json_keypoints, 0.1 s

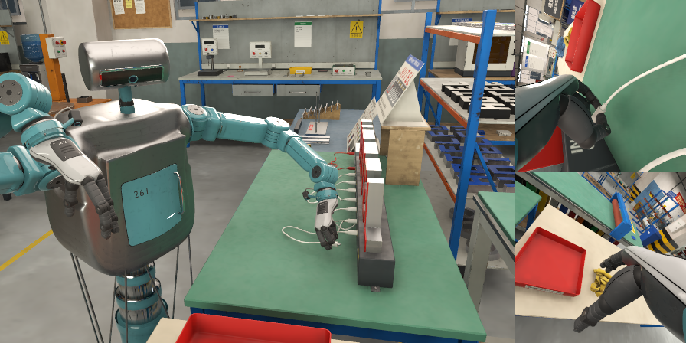R 416 -355 371, 0 0 -100, 100 0 0, 96, tips 15 -12 123, 21 106 124, 4 106 125. L 556 298 35, 40 7 -91, -19 98 0, 1, tips 17 -36 105, 19 -59 107, 7 -45 63. Base. Camera 1009 -686 675, -56 76 -35, 81 58 -3
{"right": {"points": [415.9, -354.5, 490.8, 357.9, -354.7, 370.8, 473.9, -354.6, 370.8], "thumb": [15.0, -12.0, 123.1], "index": [21.2, 105.6, 124.3], "middle": [4.1, 106.3, 125.3]}, "left": {"points": [508.0, 289.5, 144.8, 554.3, 308.5, 35.3, 558.1, 288.3, 35.3], "thumb": [16.8, -36.4, 104.9], "index": [18.7, -58.6, 107.2], "middle": [6.6, -45.2, 62.8]}, "base": [0.0, 0.0, 0.000]}

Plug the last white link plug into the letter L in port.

{"left": {"points": [532.5, 289.5, 140.3, 574.7, 316.0, 30.6, 581.7, 296.7, 30.6], "thumb": [20.2, -52.9, 95.7], "index": [22.1, -41.5, 95.9], "middle": [6.6, -45.2, 62.9]}, "base": [0.1, 0.1, 0.000]}
